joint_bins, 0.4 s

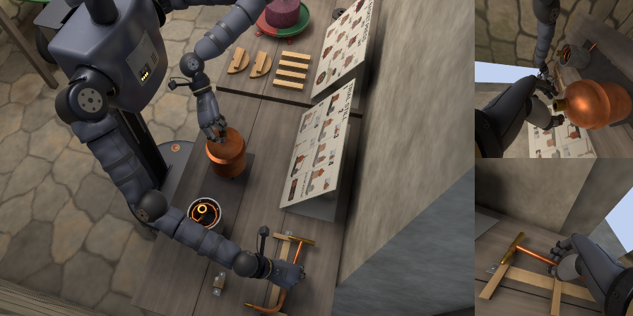R joints 38 25 -16 44 59 -40 -15, 700 -342 33, 13 31 -94, 99 -5 12, 9, tips 15 36 124, 23 60 125, 7 59 126, -10 41 58, -21 40 53. L joints 97 16 -108 135 33 -69 46, 373 -60 266, 53 10 -84, -18 98 0, 44, tips 15 -17 125, 24 -76 125, 6 -76 126, -10 -41 66, -21 -39 59. Torso joints 752. Base. Camera 680 -607 1217, -21 43 -88, 94 34 -6

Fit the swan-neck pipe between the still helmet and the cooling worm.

98 141 138 188 125 134 147 0 128 128 128 128 128 128 128 128 128 127 129 127 128 129 127 138 151 132 132 136 149 108 118 128 128 128 128 128 128 128 128 128 128 128 128 128 128 128 128 128 128 128
